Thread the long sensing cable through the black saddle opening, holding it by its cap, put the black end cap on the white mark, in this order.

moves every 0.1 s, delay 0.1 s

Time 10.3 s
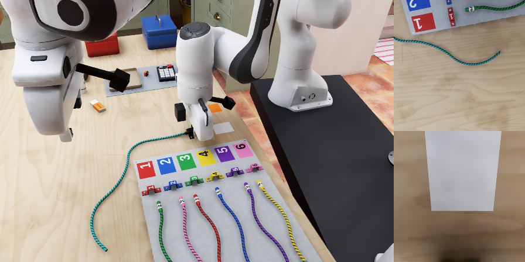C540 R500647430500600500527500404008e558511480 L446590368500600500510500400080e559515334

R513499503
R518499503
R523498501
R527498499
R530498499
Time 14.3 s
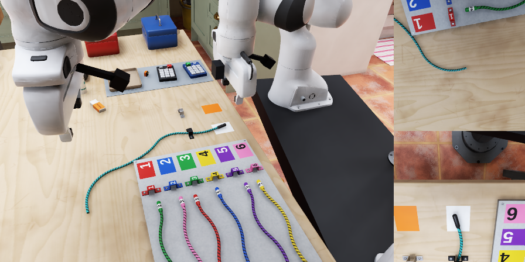C540 R523619436500600500527500404080e587503511 L446590368500600500510500400080e559515334

done
